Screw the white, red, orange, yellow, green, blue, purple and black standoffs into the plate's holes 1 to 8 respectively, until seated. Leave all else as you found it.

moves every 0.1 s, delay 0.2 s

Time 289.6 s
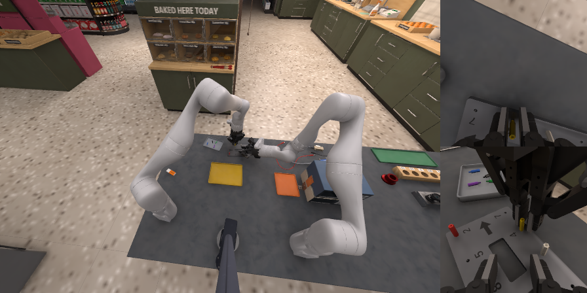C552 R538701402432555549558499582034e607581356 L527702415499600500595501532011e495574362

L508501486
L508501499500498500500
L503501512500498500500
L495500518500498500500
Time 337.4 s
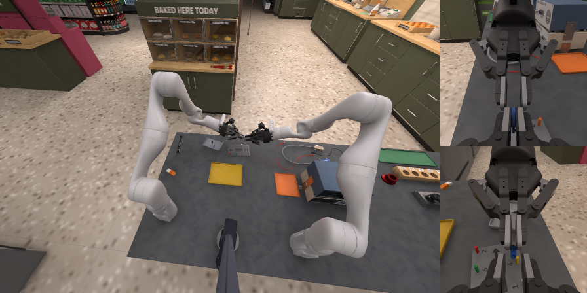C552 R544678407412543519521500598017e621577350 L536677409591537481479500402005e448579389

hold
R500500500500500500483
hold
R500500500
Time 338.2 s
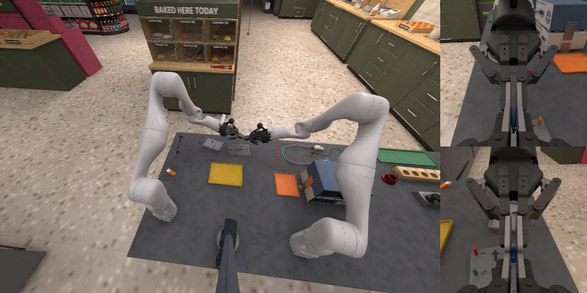C552 R543679407412543519521500598005e621578351 L535677409591537481479500402005e448579389

L500500500500500500508
hold
hold
R501500500500500500504 L499501500
R501499500 L496502501
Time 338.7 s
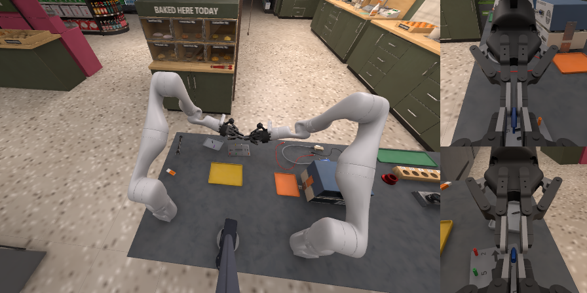C552 R543679407412543519521500598005e621578351 L535677409591537481479500402014e448579389

R502500500501501499500 L490506502500499502500
R503500500503501496500 L485510503500497505500
R502502500506501491500 L481516501501494508520
R500503500510502486500 L477524499502492511500
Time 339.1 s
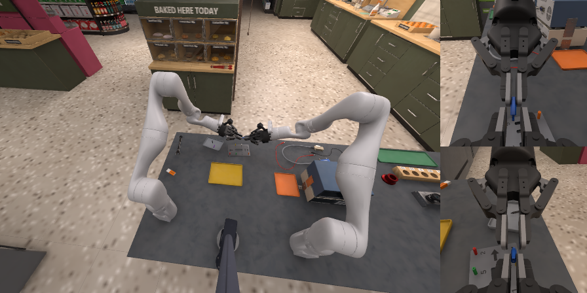C552 R543679407413545520522498598005e620576350 L532680409590540482481499402014e447578389

R499505501512503482500 L477528497502491512500
R500506502512503480500 L483525495502492510500
R500505501512503480500 L490519494501493508500
R500504501511503481500 L495511496500493505500
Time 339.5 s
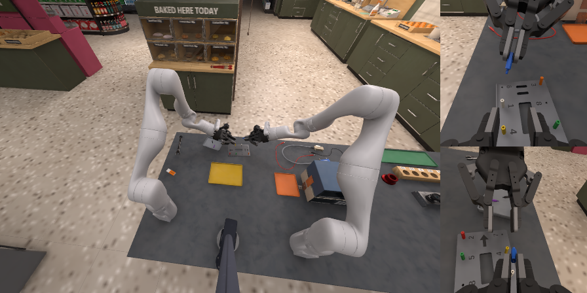C552 R543681408424558530522479595005e615568345 L523689409585552493492500400034e447575386

R500504500509502482500 L499503498500495503500
R500504500508501483500 L500502499
R501504501507501484500e467487489
R500504501506501485500e461489489
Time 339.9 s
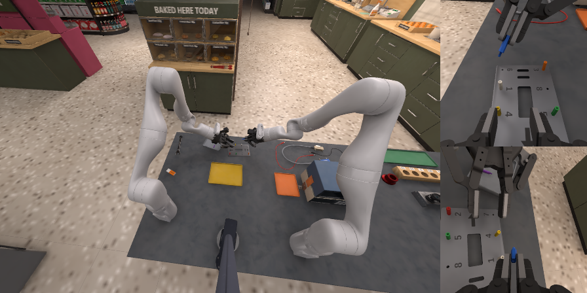C552 R543683408443570542515458590005e605559338 L521693407582558500501500400034e448572385

R500503501505501485500
R501503502505501485500
R501503502505501484500
R501503502504501483500
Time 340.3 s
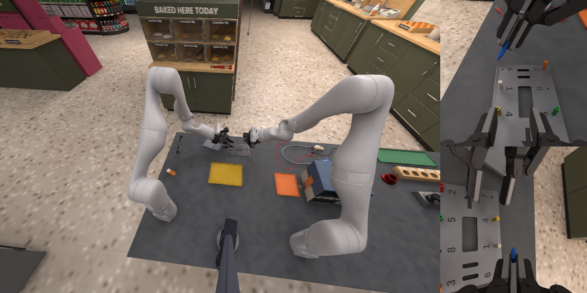C552 R544685409460577549505448585005e591554334 L521694407581558500501500400034e448572384

R501502503503500482500
R502502503502500481500
R502503503500500481500
R502503503498499483500
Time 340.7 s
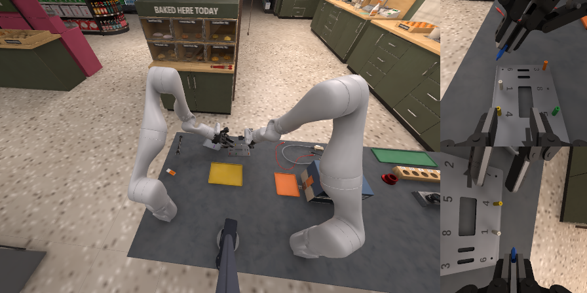C552 R545686409481582553491444583005e571553327 L521694407581558500501500400034e448572384

R503504504496499486500
R503503504494499489500
R504503503492499492500
R504503503490498494500
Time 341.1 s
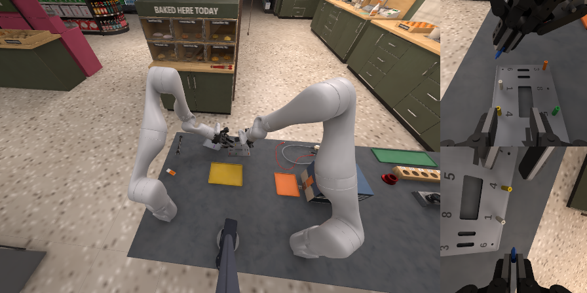C552 R546688411500587550477451584005e566555327 L521694407581558500501500400034e448572384

R504504503488498496500
R504503503486499498500
R504503502484499500500
R504503503483499503500
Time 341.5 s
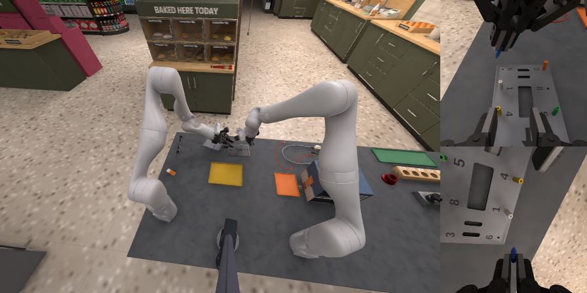C552 R548689411507593536471467590005e576559336 L521694407581558500501500400034e448572384

R504504503483499504500
R505505503484499504500
R503507502487499504500
R503510502491500503500
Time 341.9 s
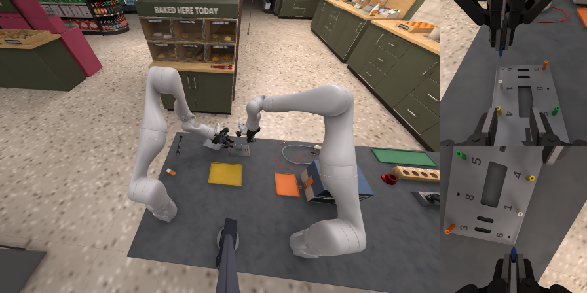C552 R550690412504599512470490595005e587569348 L521694407581558500501500400034e448572384

R501512502495500502500
R501511502498500501500
R500507501
R500503500
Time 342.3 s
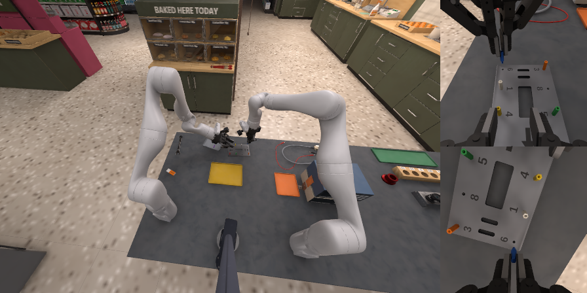C552 R550694413500600500469500595005e591578355 L521694407581558500501500400034e448572384

hold
hold
hold
hold
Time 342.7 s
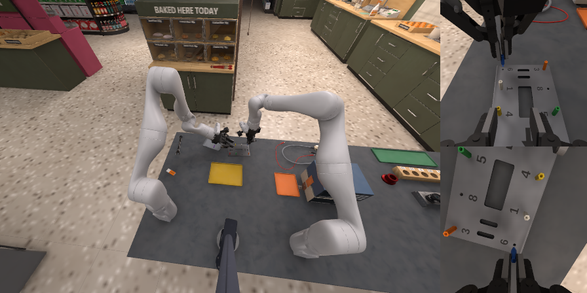C552 R550695413500600500469500595005e591579356 L521694407581558500501500400034e448572384

R500503501500500500490
R500505501
R500506500
R500503500
R500503500
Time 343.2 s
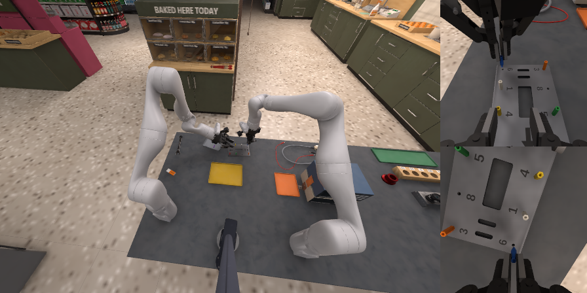C552 R551696413500600500469500595005e591580356 L521694407581558500501500400034e448572384

R500504500
hold
hold
L500503500
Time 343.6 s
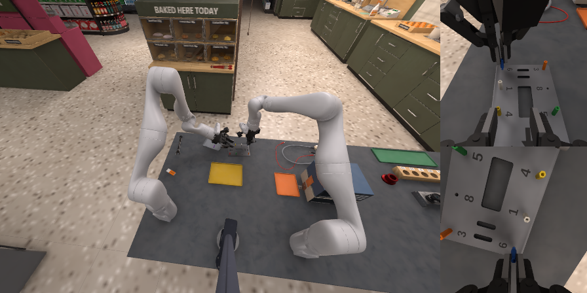C552 R550698413500600500469500595005e591581356 L521694407581558500501500400034e448572384

R500501500500502500500 L500507499500499500500
R500501499500510500500 L501512499
R500501499500518500500 L501514499
R500501499500522499500 L500514500
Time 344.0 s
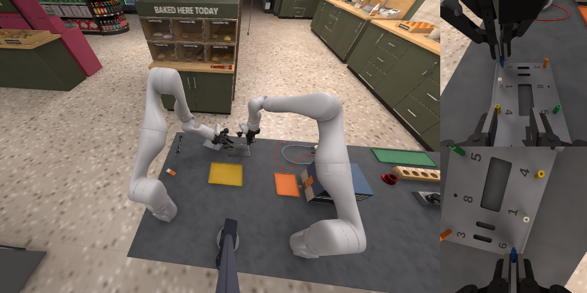C552 R550698413500600500473500596005e591581356 L521696407581558501501500400034e449573385

R500501498500523499500 L500513500
R500502498500522500500 L499510499
R500502498500522500500 L499508498
R500501498500522500500 L498508498
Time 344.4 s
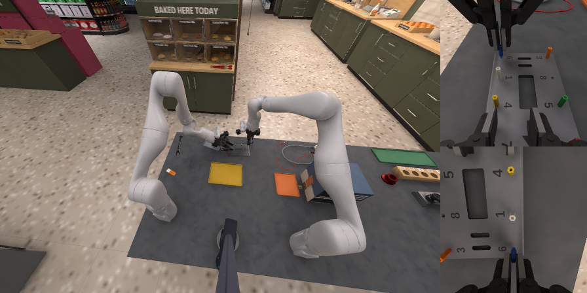C552 R550698412500600500506500600005e588579355 L521702407581558501501500400034e449578389

R500502498500522500500 L498511497500500501500
R500502499499522500500 L498512497
R500502499499522499500 L498513497
R500502498500523499500
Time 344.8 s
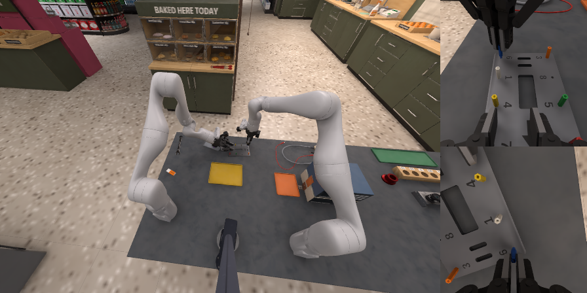C552 R550698412500600500539500592005e585577354 L521702407582557501501500400034e448580390

R500502498500523500500
R500502499500522500500
R499502499500522499500
R499502499500522499500
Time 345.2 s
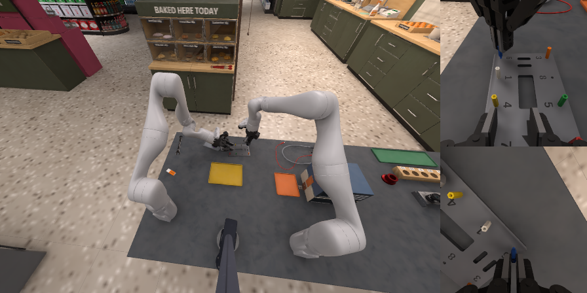C552 R550698412499600500569500572005e582576353 L521702407583556501501500400034e448580390

R499502499500522500500
R499502499500522500500 L498513497
R499502499499521500510
R500502499499513500505
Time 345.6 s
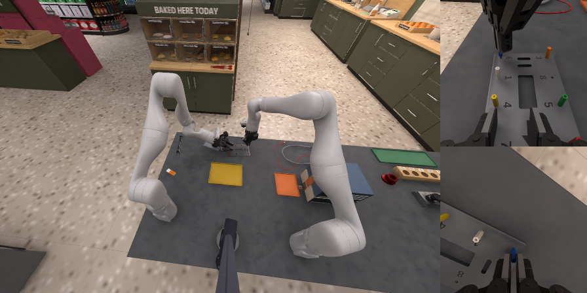C552 R550698411500600500589500545005e578575351 L521702407583556501501500400034e448580390

R500502499
hold
hold
hold
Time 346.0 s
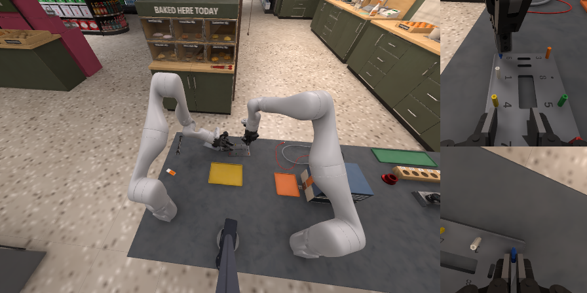C552 R549698411500600500595500530005e576575351 L521702407583556501501500400034e448580390

hold
hold
hold
R499503503500498500500
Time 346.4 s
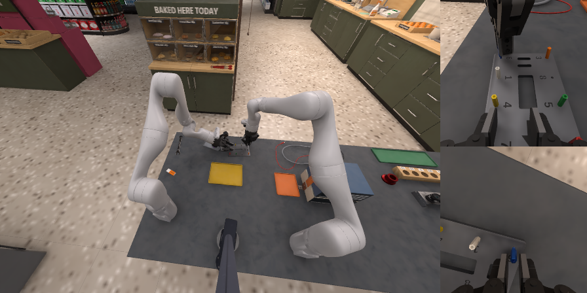C552 R550699411500600500595500530011e576576351 L521702407583556501501500400034e448580390

R499506505500497500500
R501508501500497500500
R502506498500497500500
R504504497500497500500
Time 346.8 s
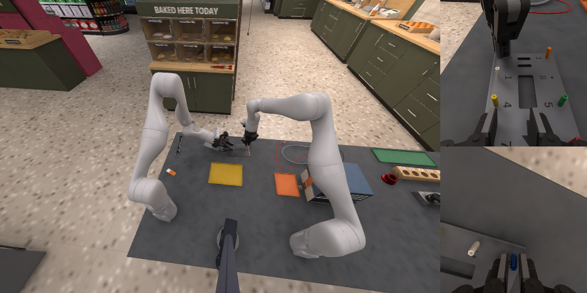C552 R549701412500600500594500534011e576577352 L521702407583556501501500400034e448580390

R505502500500497500500
R501500509500498500500
R496500517500498500500
R492500512501497500500
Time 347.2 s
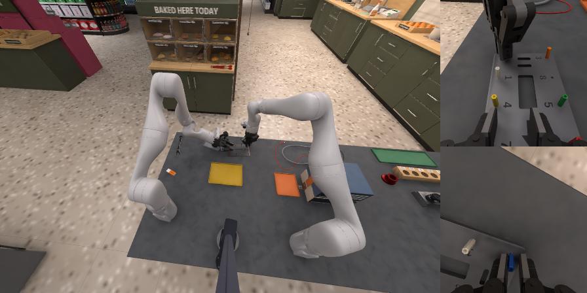C552 R550702411500600499593500538011e577577352 L521702407583556501501500400034e448580390

R492500501500497500500
R497500489500497500500
R505500482500497500500
R509501488500497500500
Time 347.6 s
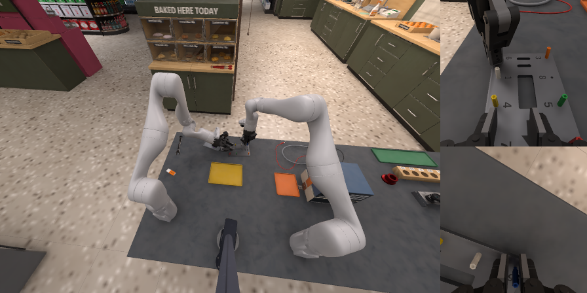C552 R547702415500600500591500541011e575581354 L522702407583556501501500400034e448580390

R509500500500497500500
R503500512500497500500
R494500518500497500500
R491499512500498500500 L497513497
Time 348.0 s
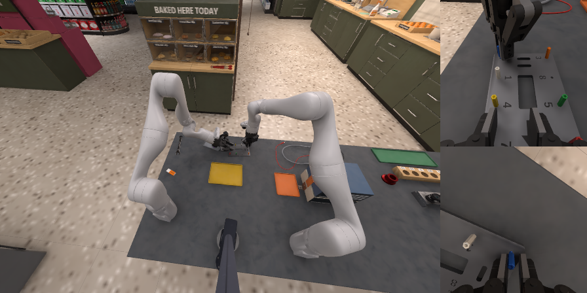C552 R551702411500600500589500546012e577577352 L522702407583556501501500400034e448580390

R491499501500498500500
R497500488500497500500
R506501482500497500500
R510501489500497500500
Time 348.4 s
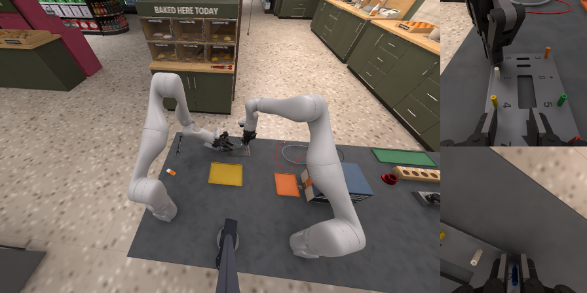C552 R547701414500600500587500549012e576581354 L522702407583556501501500400034e448580390

R509501500500497500500 L497513497
R501500512500497500500
R493500517500497500500
R490500511500497500500
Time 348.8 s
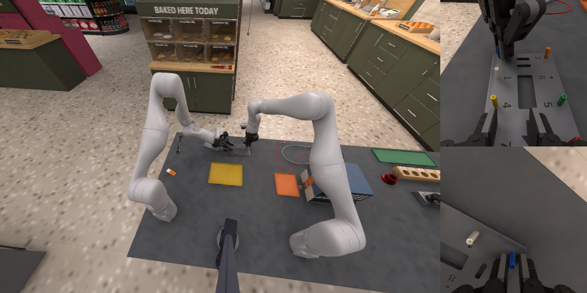C552 R551701412500600500585500553012e578577353 L522702407583556501501500400034e448580390

R491500499500498500500
R498501488500497500500
R508501483500497500500
R511501489499497500500
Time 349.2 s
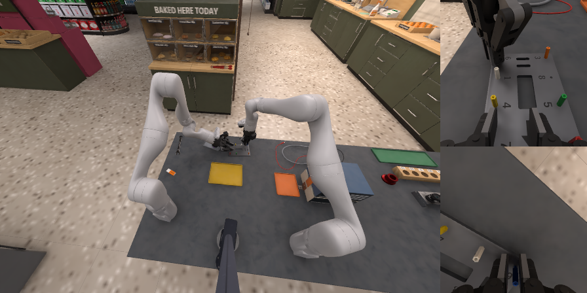C552 R547701414500600500582500557012e577581355 L522702407583556501501500400034e448580390

R509501501499497500500
R500500512500497500500
R492501515500497500500
R489500510500498500500
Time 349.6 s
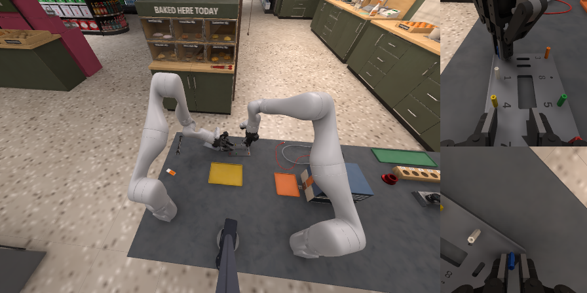C552 R551701412500600500579500561012e579578353 L522702407583556501501500400034e448580390

R492500498500498500500
R500500488500497500500
R509500484500496500500
R512501491500497500500
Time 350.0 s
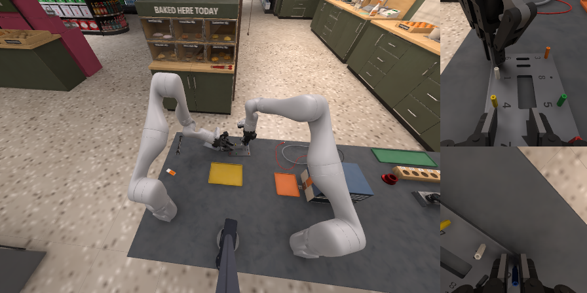C552 R547702414500600500577500564012e577581355 L522702407583556501501500400034e448580390

R509501502500497500500
R499500511499497500500
R489500515499498500500
R487499509500497500500
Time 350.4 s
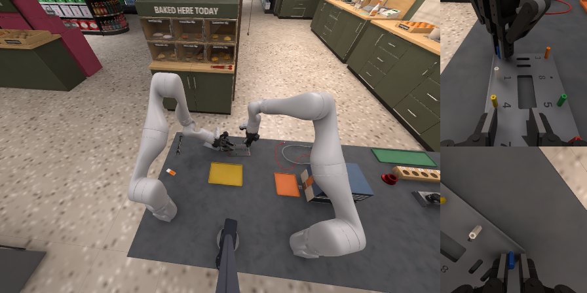C552 R551702412500600500573500568012e580578353 L522702407583556501501500400034e448580390

R491500498501497500500
R501501488500497500500
R511500486500497500500
R513501491500497500500
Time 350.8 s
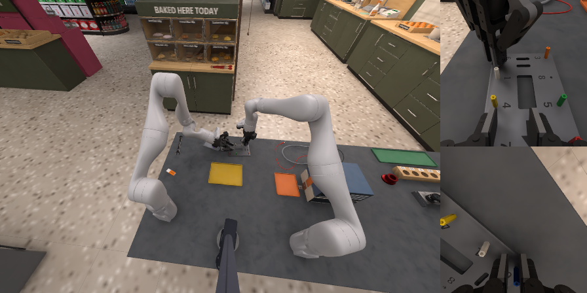C552 R547702414500600500570500571012e578581355 L522702407583556501501500400034e448580390

R509500502500497500500
R499500512499498500500
R488500514499497500500
R487500507501497500500
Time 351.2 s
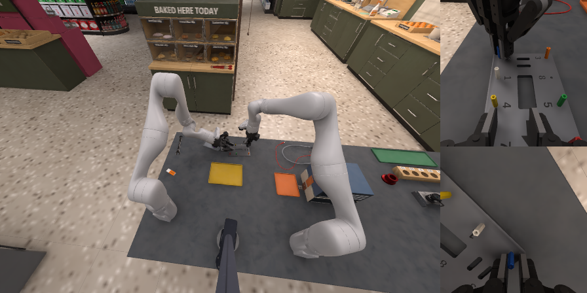C552 R551701412500600500567500574012e581578354 L522702407583556501501500400034e448580390

R492500497501497500500
R503500488500497500500
R512500487500497500500
R513501493500497500500
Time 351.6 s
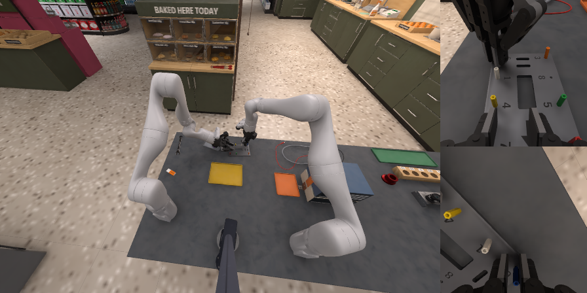C552 R547702414500600500564500577012e579581355 L522702407583556501501500400034e448580390

R508501504500497500500
R497500512499498500500
R487500513499498500500
R486499506501497500500
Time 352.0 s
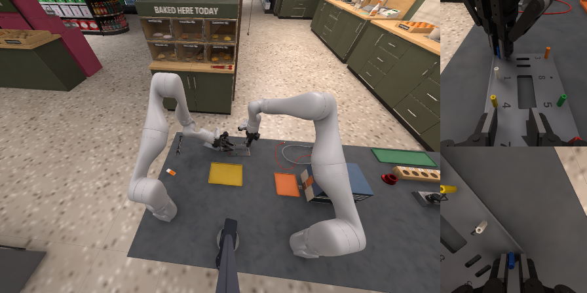C552 R551702412500600500560500580012e582578354 L522702407583556501501500400034e448580390

R492500496501497500500
R504500490500497500500
R514500490500497500500
R512501492
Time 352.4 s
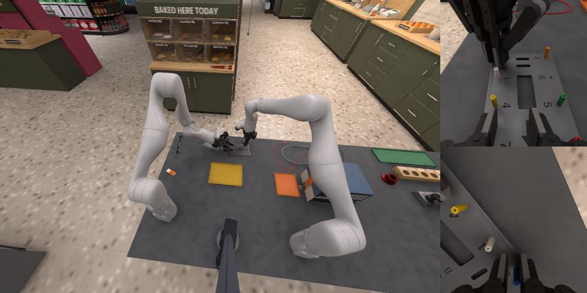C552 R547701414500600500556500583012e579581355 L522702407583556501501500400034e448580390

hold
R500500500
hold
hold
hold
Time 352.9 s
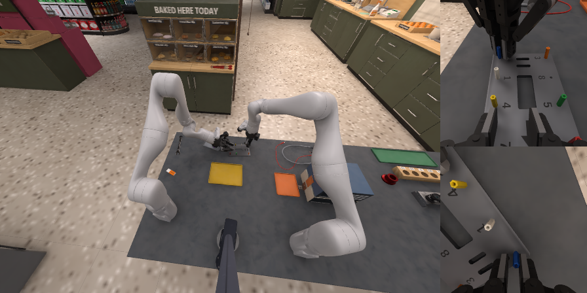C552 R551701411500600500555500584011e582578354 L522702407583556501501500400034e448580390

R503501503500499500500
R504501506500498500500
R496501510500498500500
R485500512500497500500
R485499505
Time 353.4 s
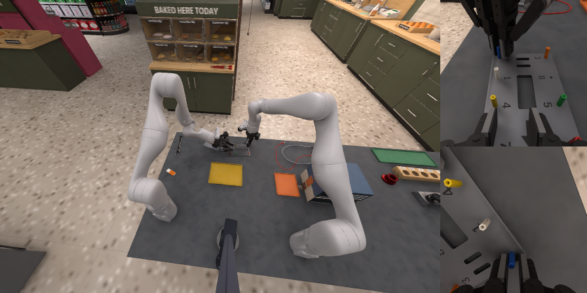C552 R552702412500600500553500584012e583579354 L522702407583556501501500400034e448580390

R492500495500498500500
R505500489500497500500
R514500489500497500500
R514501495499497500500
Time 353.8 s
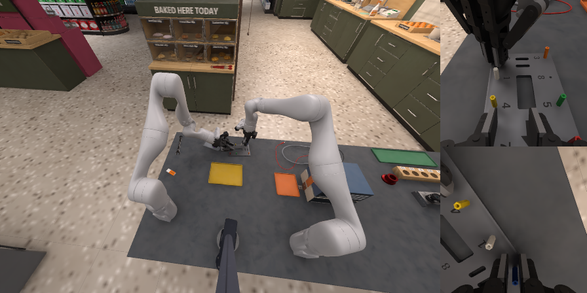C552 R547702414500600500550500586011e580581356 L522702407583556501501501400034e448580390

R508501504
R495501511500498500500
R484500511500497500500
R485499504501497500500
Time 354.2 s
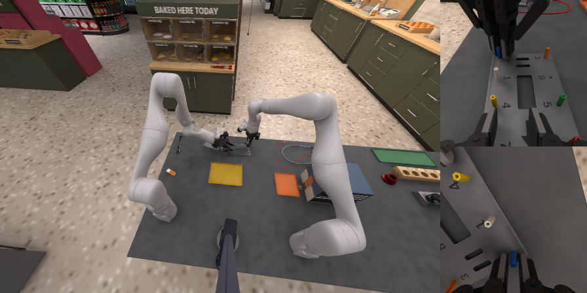C552 R552702412500600500547500588011e583579355 L522702407583556501501500400034e448580390

R493499494501498500500
R506500489500498500500
R515501490500497500500
R515502496499497500500
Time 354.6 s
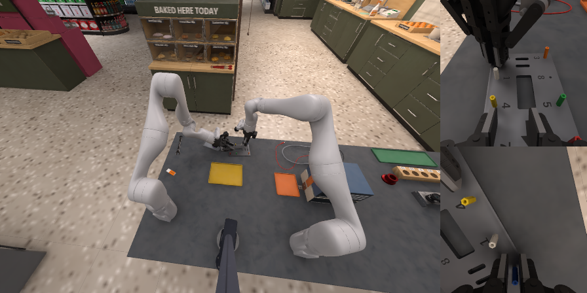C552 R547702414500600500543500590011e581581356 L522702407583556501501501400034e448580390

R508501505499498500500
R494500511500498500500
R483500510500498500500
R484499503501497500500
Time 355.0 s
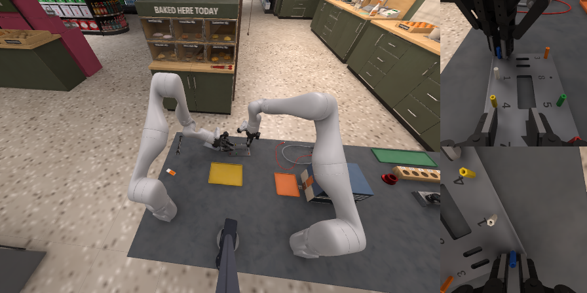C552 R552702413500600499539500592012e583581356 L522702407583556501501501400034e448580390

R493499493500497500500
R507500490500498500500
R516501490500498500500
R515502497499498500500
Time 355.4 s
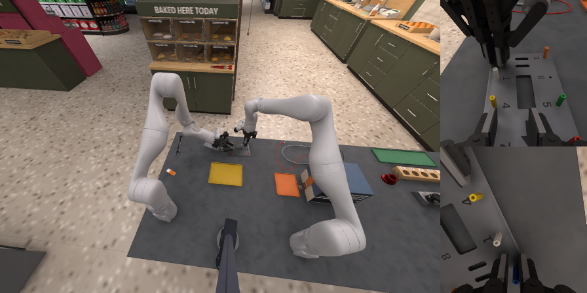C552 R547702414500600500536500593012e581581356 L522702407583556501501501400034e448580390

R507501506499497500500
R493500510500497500500
R484500508500498500500
R484500502500498500500
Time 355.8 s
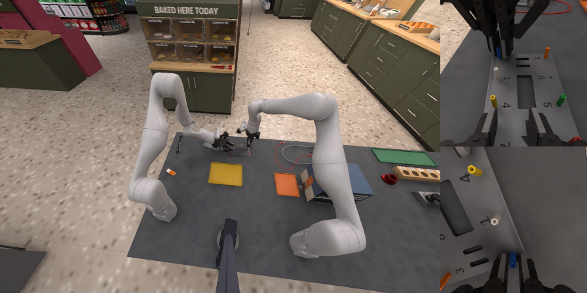C552 R552702413500600500532500595011e585580355 L522702407583556501501501400034e448580390

R493500494500498500500
R507501490501497500500
R517500492500497500500
R516501499499498500500
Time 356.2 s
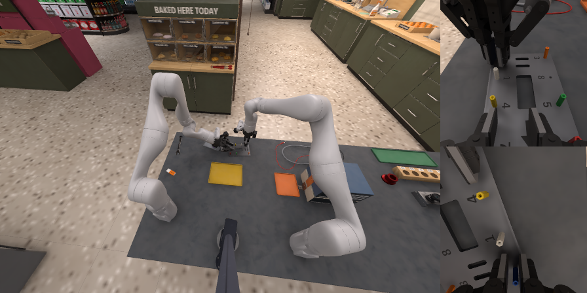C552 R546702413500600499529500596012e582582356 L522702407583556501501501400034e448580390

R507501507499498500500
R492500509500498500500
R482500507500498500500
R483499501501497500500
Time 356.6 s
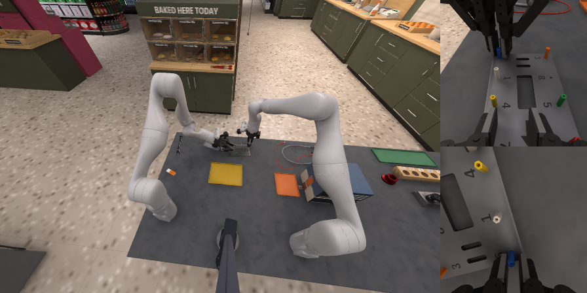C552 R552702413500600500525500597011e586580356 L522702407583556501501501400034e448580390

R493499493501497500500
R508500492500498500500
R518500494499498500500
R516501500499498500500
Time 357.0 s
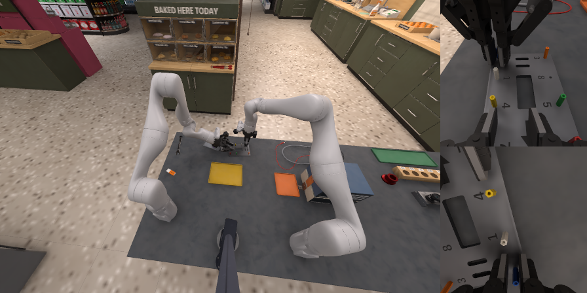C552 R546702413500600500521499598012e582581356 L522702407583556501501501400034e448580390

R506501507500497500500
R492500509500497500500
R482500506500498500500
R483500500501498500500
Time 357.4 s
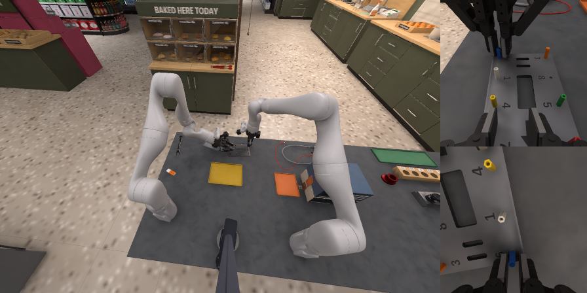C552 R552702413500600500517500598011e586580356 L522702407583556501501501400034e448580390

R494500493501497500500
R510501492500497500500
R518500495
R515501501499498500500
